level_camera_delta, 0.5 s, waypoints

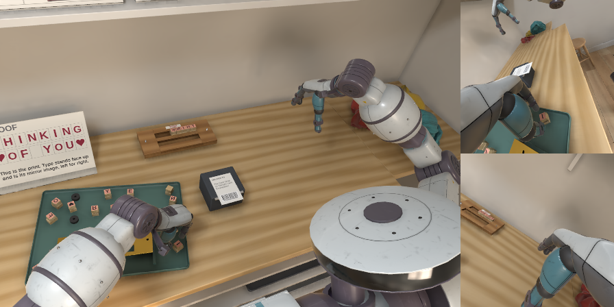R 356 772 950, 0 100 0, -39 0 92, 119, tips 21 -14 152, 30 130 154, 6 130 155. L -44 952 548, 0 100 0, -64 0 -77, 15, tips 21 -33 153, 23 -84 155, 8 -54 92. Base. Camera 1018, 9 72 69, 99 -12 0

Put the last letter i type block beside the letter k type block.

R500500500 L507522505500501500501t500500500i500500500m500500499 B500500500
